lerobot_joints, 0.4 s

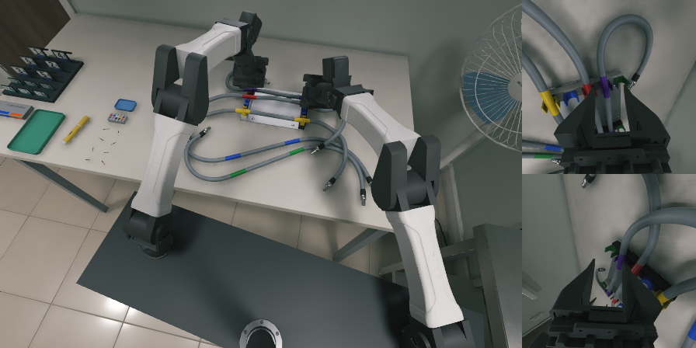R joints 32 68 41 19 87 -77, 673 44 89, 63 46 -62, -64 -14 -75, 44. L joints 2 57 50 50 86 -80, 643 310 79, 39 -9 -92, 92 14 37, 46. Camera 14 21 707, 44 16 -89, 34 -94 0
{"right_j1.pos": 32.1, "right_j2.pos": 68.4, "right_j3.pos": 41.2, "right_j4.pos": 19.0, "right_j5.pos": 87.0, "right_j6.pos": -77.0, "right_grip.pos": 59, "left_j1.pos": 2.0, "left_j2.pos": 57.1, "left_j3.pos": 49.7, "left_j4.pos": 50.3, "left_j5.pos": 85.9, "left_j6.pos": -80.0, "left_grip.pos": 62}

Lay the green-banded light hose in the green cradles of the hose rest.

{"right_j1.pos": 31.0, "right_j2.pos": 62.5, "right_j3.pos": 40.4, "right_j4.pos": 33.9, "right_j5.pos": 79.0, "right_j6.pos": -79.1, "right_grip.pos": 65, "left_j1.pos": 4.0, "left_j2.pos": 41.4, "left_j3.pos": 73.5, "left_j4.pos": 49.7, "left_j5.pos": 85.9, "left_j6.pos": -71.5, "left_grip.pos": 66}
